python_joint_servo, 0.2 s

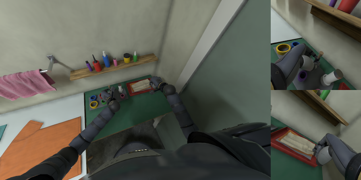R joints 0 18 -2 109 19 -46 5, 559 -250 76, 40 10 -91, 91 6 41, 0, tips 21 44 80, 18 48 124, 6 44 74, -10 40 66, -23 39 59. L joints 18 13 -51 95 -40 -74 145, 585 79 70, 78 -33 -53, -39 -92 0, 3, tips 15 -35 124, 16 -61 125, 6 -45 63, -11 -43 56, -22 -42 51. Torso joints 730. Base. Camera 122 -17 652, 58 -14 -81, -23 -97 0
right.servo_j([-0.004, 0.321, -0.040, 1.908, 0.323, -0.808, 0.089])
right.gripper.move(0.000)
right.move_thumb(0.021, 0.044, 0.080)
right.move_index(0.018, 0.048, 0.124)
right.move_middle(0.006, 0.044, 0.074)
right.move_ring(-0.010, 0.040, 0.066)
right.move_little(-0.023, 0.039, 0.059)
left.servo_j([0.317, 0.233, -0.889, 1.656, -0.694, -1.297, 2.531])
left.gripper.move(0.003)
left.move_thumb(0.015, -0.035, 0.124)
left.move_index(0.016, -0.061, 0.125)
left.move_middle(0.006, -0.045, 0.063)
left.move_ring(-0.011, -0.043, 0.056)
left.move_little(-0.022, -0.042, 0.051)
torso.move(0.730)
base.move(0.000, 0.000, 0.000)

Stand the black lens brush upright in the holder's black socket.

right.move_thumb(0.022, 0.044, 0.081)
right.move_index(0.018, 0.047, 0.124)
right.move_middle(0.006, 0.044, 0.075)
right.move_ring(-0.010, 0.040, 0.067)
right.move_little(-0.023, 0.039, 0.060)
left.servo_j([0.317, 0.232, -0.889, 1.653, -0.694, -1.296, 2.532])
left.gripper.move(0.000)
left.move_thumb(0.015, -0.041, 0.122)
left.move_index(0.017, -0.054, 0.123)
left.move_middle(0.006, -0.045, 0.062)
left.move_ring(-0.011, -0.044, 0.055)
